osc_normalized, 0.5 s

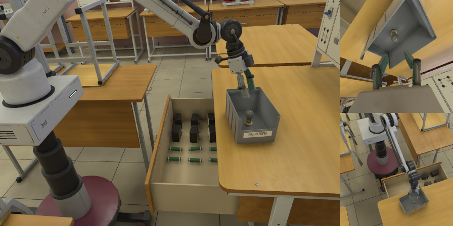R 892 98 930, 34 -9 -94, 48 87 9, 48. Camera 725 -755 1389, -15 83 -54, 99 12 -9

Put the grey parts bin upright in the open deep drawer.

[-0.140, -0.022, -0.002, 0.250, -0.032, -0.483, 0.28]
